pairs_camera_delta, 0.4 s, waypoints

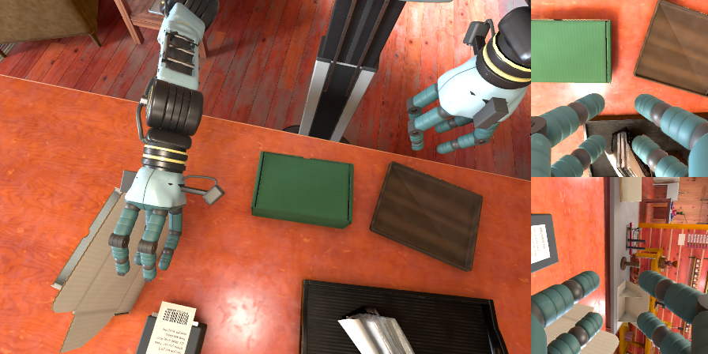R -169 120 396, -19 98 0, -6 -1 -100, 28, tips 19 -22 131, 19 22 131, -19 22 131, -19 -21 131. L 249 -64 423, -2 39 92, 99 14 -4, 21, tips 19 19 131, 19 -19 131, -19 -19 131, -19 18 131. Base. Camera 744, 2 -39 -92

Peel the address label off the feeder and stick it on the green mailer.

R: position x=-3 y=+42 z=+101 grip=+1 thumb thumb_x=+0 thumb_y=+0 thumb_z=+0 index index_x=+0 index_y=+0 index_z=+0 middle middle_x=+0 middle_y=+0 middle_z=+0 ring ring_x=+0 ring_y=-1 ring_z=+0 | L: position x=-2 y=+43 z=+101 grip=-1 thumb thumb_x=+0 thumb_y=+0 thumb_z=+1 index index_x=+0 index_y=+0 index_z=+0 middle middle_x=+0 middle_y=+0 middle_z=+0 ring ring_x=+0 ring_y=+0 ring_z=+0 | base forward=+0 left=+0 turn_left=+0.0
